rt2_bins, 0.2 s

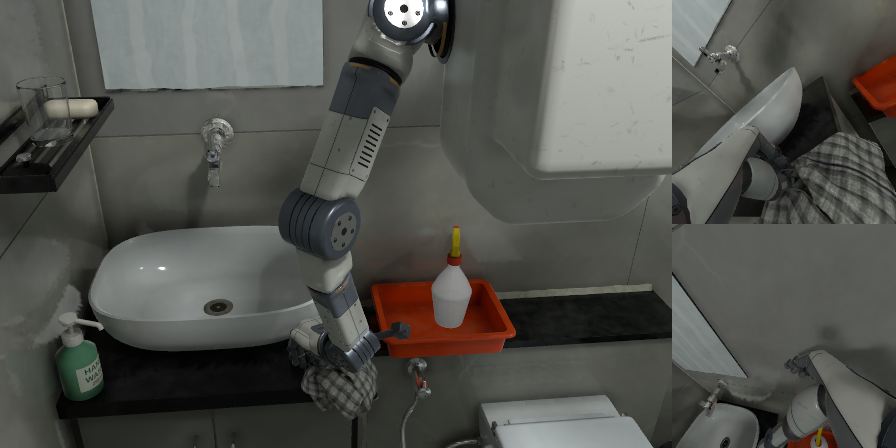R 443 -39 1418, -2 75 -66, 100 -3 -6, 96, tips 15 -12 123, 21 106 124, 4 106 125, -13 107 122, -28 104 102. L 172 289 777, 31 14 -94, -88 -34 -34, 0, tips 14 -39 125, 22 -50 126, 5 -50 126, -12 -47 122, -28 -49 109. Camera -772 342 1544, 88 -8 -46, -10 -100 0

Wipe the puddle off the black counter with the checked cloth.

0 128 128 128 128 128 128 0 128 128 128 128 128 128 128 128 128 128 128 128 128 128 128 132 112 126 128 128 128 255 128 128 128 128 128 128 128 128 128 128 128 128 128 128 128
